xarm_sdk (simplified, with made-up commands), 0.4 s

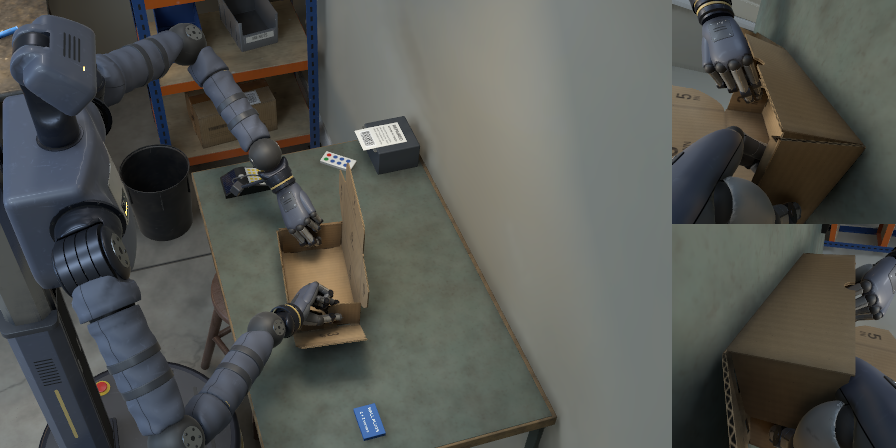R 500 -140 37, 83 -7 -56, 9 100 1, 0, tips 13 39 124, 23 52 125, 5 51 125, -10 43 56, -22 42 51. L 506 82 41, 53 -9 -85, 11 99 -4, 6, tips 14 -38 124, 23 -59 122, 6 -58 122, -10 -43 54, -22 -41 51. Base. Camera 221 -1229 1543, 17 66 -74, 97 -25 0
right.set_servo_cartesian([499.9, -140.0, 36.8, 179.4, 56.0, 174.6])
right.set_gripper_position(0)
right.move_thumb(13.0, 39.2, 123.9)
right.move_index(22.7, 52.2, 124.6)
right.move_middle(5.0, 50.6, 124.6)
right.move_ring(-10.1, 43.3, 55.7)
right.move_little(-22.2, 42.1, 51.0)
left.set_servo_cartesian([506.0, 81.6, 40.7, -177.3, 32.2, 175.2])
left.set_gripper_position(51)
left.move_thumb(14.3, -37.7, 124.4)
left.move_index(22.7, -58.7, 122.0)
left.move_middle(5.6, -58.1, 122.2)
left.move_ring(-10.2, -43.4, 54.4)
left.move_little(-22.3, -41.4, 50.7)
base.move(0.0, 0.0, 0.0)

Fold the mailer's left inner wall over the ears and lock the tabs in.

right.set_servo_cartesian([503.5, -141.2, 27.1, 179.6, 56.5, 174.8])
right.move_thumb(16.2, 68.2, 109.9)
right.move_index(20.1, 39.0, 118.5)
right.move_middle(5.0, 35.8, 116.0)
right.move_ring(-10.3, 43.6, 55.5)
right.move_little(-21.7, 41.7, 51.0)
left.set_servo_cartesian([503.8, 82.0, 11.4, -177.1, 30.3, 175.3])
left.set_gripper_position(0)
left.move_thumb(17.3, -59.6, 115.5)
left.move_index(22.5, -62.9, 123.1)
left.move_middle(5.6, -57.2, 122.1)
left.move_ring(-10.2, -43.4, 55.4)
left.move_little(-21.7, -41.5, 51.1)
